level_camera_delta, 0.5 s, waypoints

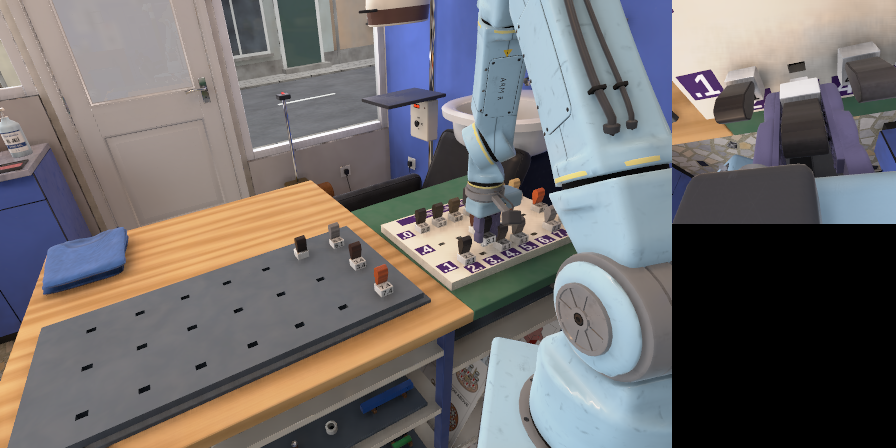R 248 427 676, 0 100 -1, 92 0 40, 25. Base. Camera 495, -5 48 88, 99 10 0

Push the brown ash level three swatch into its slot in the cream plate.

R500533500500500500475 B500500500
